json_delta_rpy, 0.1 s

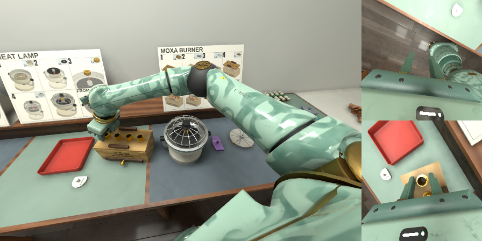R 597 58 113, 30 32 -90, 71 -70 -1, 35. L 385 365 260, 0 2 -100, -20 -98 -2, 38. Base. Head -32 45. Camera 165 -42 506, 61 -37 -70, -52 -85 0

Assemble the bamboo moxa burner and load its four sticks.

{"right": {"position": {"x": 0.7, "y": -0.5, "z": 11.1}}}
